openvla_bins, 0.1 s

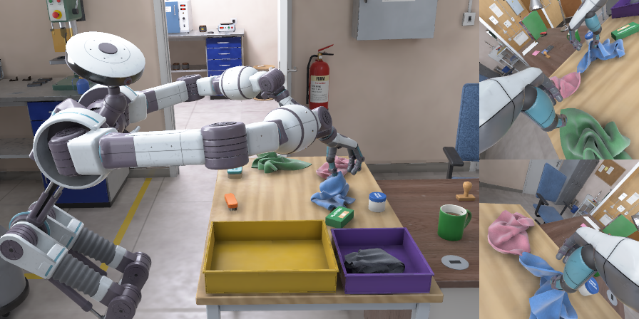R 371 40 1674, 11 91 40, 91 -25 32, 46, tips 21 25 153, 30 91 154, 6 91 154. L 232 -88 1904, 1 93 37, -94 -12 33, 35, tips 22 -31 153, 30 -85 155, 6 -86 155. Base. Camera 757, -3 -93 -37

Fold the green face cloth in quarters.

122 121 126 127 124 128 98 128 128 128 128 128 128 128 128 128 128 128 128 128 128 128 76 128 128 128 128 128 128 128 128 128 128 128 128
